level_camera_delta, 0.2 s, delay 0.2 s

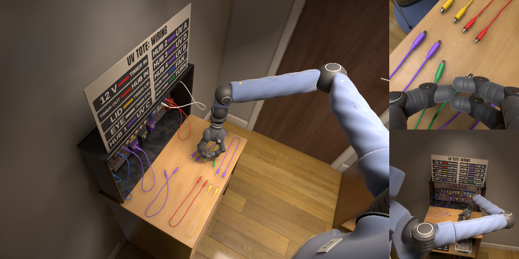R 150 1091 669, -8 93 -35, -99 -11 -6, 0, tips 0 -11 158, 15 7 158, -15 5 160. Base. Camera 1132, 5 79 61, 100 -7 0

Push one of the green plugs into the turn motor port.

R500488500500500500500t500504497i500499500m500494497 B500500500
